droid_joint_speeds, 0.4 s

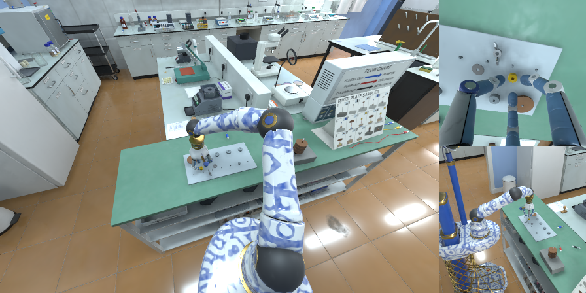R joints 15 56 58 95 -54 61 -20, 523 191 49, 1 0 -100, 17 99 0, 32, tips 0 -24 146, 21 12 147, -21 12 147. Torso joints 509. Base. Camera 19 143 732, 67 -7 -74, -10 -99 0

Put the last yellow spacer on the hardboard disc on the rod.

[-0.05, 0.09, -0.10, 0.02, -0.08, -0.12, 0.05, 0.78, 0.000, 0.000, 0.000, 0.000, 0.000, 0.000, 0.000, 0.000, 0.000, 0.000, 0.000, 0.000, 0.000]
